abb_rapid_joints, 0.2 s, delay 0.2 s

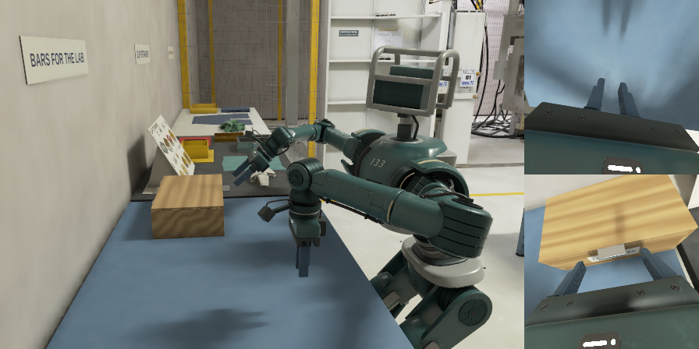R joints 109 77 -99 130 -122 66 -120, 486 -299 138, 75 1 -66, 1 -100 1, 98. L joints 122 72 -108 120 -76 96 -133, 368 315 112, 1 0 -100, 0 -100 0, 26. Torso joints 250. Base. Camera 531 1151 563, -9 -96 -28, -100 9 0
T_ROB_R: MoveAbsJ [108.5,77.3,-99.0,130.3,-121.8,66.1,-120.4], vmax, fine, tool0;
T_ROB_R: g_MoveTo 98.3;
T_ROB_L: MoveAbsJ [122.2,72.4,-107.5,119.7,-75.6,96.2,-133.5], vmax, fine, tool0;
T_ROB_L: g_MoveTo 25.5;
Set_torso [249.7];
Set_base [0.0,0.0,0.0];

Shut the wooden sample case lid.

T_ROB_R: MoveAbsJ [113.8,81.8,-93.5,136.2,-112.8,73.4,-123.0], vmax, fine, tool0;
T_ROB_R: g_MoveTo 109.9;
T_ROB_L: MoveAbsJ [122.1,72.3,-107.5,119.7,-75.6,96.2,-133.5], vmax, fine, tool0;
Set_base [-0.1,0.0,0.0];
